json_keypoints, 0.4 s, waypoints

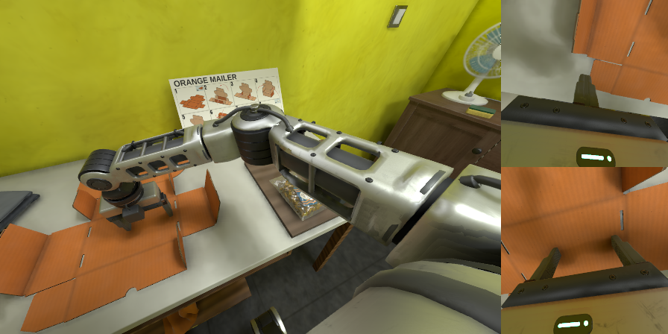R 470 100 16, 14 0 -99, -3 -100 0, 96. L 359 344 68, 14 0 -99, -3 -100 0, 0. Base. Head -26 42. Camera 114 -37 440, 67 -32 -67, -43 -90 0
{"right": {"points": [452.9, 100.0, 134.7, 472.0, 157.2, 16.0, 468.4, 41.8, 15.9]}, "left": {"points": [341.4, 344.4, 186.4, 358.3, 333.9, 67.6, 359.0, 353.8, 67.6]}, "base": [0.0, 0.0, 0.000], "head": [-0.448, 0.733]}

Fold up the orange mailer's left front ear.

{"right": {"points": [452.7, 99.7, 121.9, 471.6, 156.6, 2.9, 468.0, 40.9, 3.2]}, "left": {"points": [341.6, 342.6, 131.1, 357.9, 332.0, 12.3, 358.5, 351.9, 12.3]}}
